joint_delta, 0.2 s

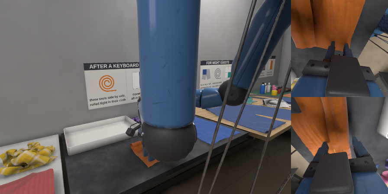R joints -26 12 80 0 -92 -64, 470 -30 37, 0 0 -100, 100 0 0, 79. L joints -25 -6 99 0 -93 -66, 370 82 24, 0 0 -100, -100 1 0, 30. Torso joints 767. Base. Camera -127 381 388, 84 -50 -20, -51 -86 -4

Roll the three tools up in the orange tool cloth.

R500501477500522500500 L500500487500514500500
